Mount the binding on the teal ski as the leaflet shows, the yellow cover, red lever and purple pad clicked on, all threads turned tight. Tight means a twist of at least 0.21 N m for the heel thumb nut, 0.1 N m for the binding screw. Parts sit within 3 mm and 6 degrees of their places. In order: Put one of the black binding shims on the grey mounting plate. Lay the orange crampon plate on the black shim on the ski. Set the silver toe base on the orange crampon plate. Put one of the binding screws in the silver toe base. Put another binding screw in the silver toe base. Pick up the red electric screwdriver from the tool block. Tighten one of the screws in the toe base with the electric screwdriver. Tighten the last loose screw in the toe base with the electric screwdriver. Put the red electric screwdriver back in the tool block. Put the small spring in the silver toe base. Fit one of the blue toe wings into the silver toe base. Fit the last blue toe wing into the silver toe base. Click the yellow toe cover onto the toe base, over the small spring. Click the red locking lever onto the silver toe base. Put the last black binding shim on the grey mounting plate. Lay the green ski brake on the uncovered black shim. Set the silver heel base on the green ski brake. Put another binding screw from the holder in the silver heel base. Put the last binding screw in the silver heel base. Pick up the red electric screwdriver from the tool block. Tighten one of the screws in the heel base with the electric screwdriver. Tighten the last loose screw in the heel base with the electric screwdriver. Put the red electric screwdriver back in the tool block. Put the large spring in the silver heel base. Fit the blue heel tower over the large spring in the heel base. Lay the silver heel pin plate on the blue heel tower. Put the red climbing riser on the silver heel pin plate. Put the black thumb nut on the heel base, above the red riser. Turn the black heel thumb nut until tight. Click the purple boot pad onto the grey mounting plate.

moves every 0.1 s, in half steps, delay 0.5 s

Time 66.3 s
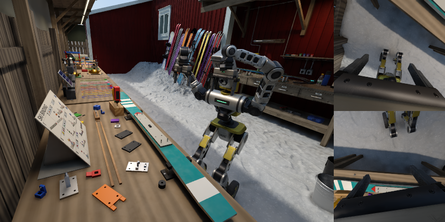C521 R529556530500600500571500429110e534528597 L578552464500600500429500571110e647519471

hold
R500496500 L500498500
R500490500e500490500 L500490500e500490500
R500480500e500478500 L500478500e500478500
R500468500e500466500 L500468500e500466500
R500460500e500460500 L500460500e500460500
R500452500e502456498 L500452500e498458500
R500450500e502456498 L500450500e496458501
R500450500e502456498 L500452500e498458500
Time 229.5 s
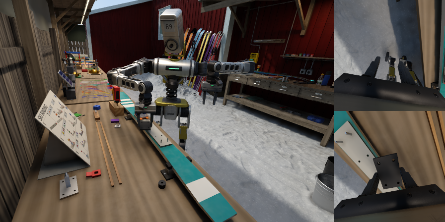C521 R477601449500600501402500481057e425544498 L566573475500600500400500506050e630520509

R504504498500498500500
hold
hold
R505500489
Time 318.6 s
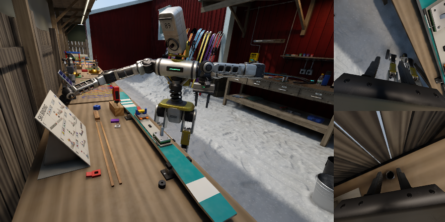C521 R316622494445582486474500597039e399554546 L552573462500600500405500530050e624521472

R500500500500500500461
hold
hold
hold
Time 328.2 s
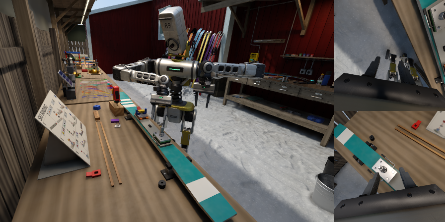C521 R490586443486583446403500525054e430537497 L552573462500600500405500530050e624521473

R392490588505560495500e438456581
R394494588505562493500e441484590
R396494588505562493500e444498600
R398494586505562493500e451504607
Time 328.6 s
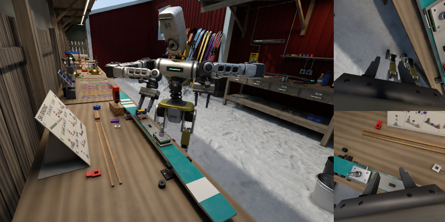C521 R465582464467586460423500564054e413531511 L552573462500600500405500530050e624521473

R398496588503562494500e459508618
R398498586501564494500e468510625
R400500585501564494500e480512626
R402502585501562492500
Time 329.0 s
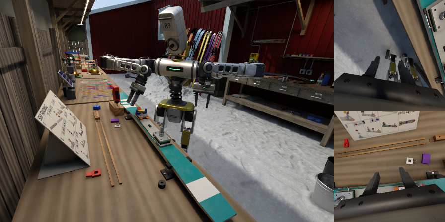C521 R442579483458589480458501591054e400526530 L552573462500600500405500530050e624521473

R404502585499562492500
R406502585497562494500
R406506585497562494500
R406508585497560494500
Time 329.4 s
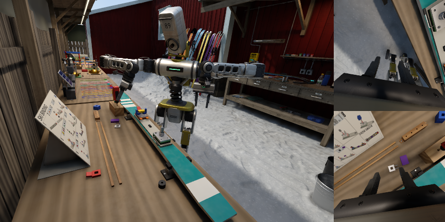C521 R421578501458591501503501600054e393528557 L552573462500600500405500530050e624521473

R406510585497560494500
R408514584496560497500
R410518584496558497500e530510559
R410522586494556497500e526512547
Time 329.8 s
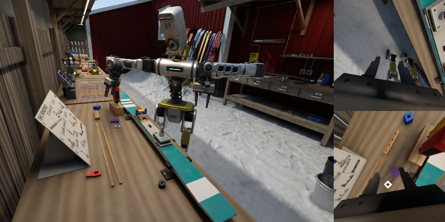C521 R401579520468593516547500588054e396530582 L552573462500600500405500530050e624521473

R412528586494556499500e520510534
R416538587494556499500
R422548587494554501500
R438564585494552501500
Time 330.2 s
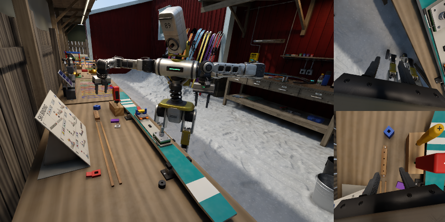C521 R381582538482595525581500559054e403532597 L552573462500600500405500530050e624521473

R458580580496548501500
R482584563496542501500e509512511
R505578542496534502500
R517560522496524502500
